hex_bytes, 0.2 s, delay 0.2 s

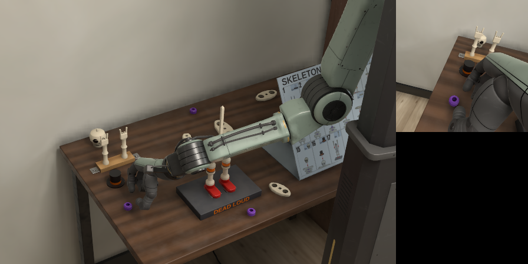R -128 1176 1282, -37 92 -16, -41 0 91, 20, tips 22 29 128, 23 83 130, 8 53 90, -13 48 80. Base. Camera 1216, 2 60 80, 100 -3 0

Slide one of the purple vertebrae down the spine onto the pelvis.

800800800800800800D2D800800800800800800800800800800800800800800800
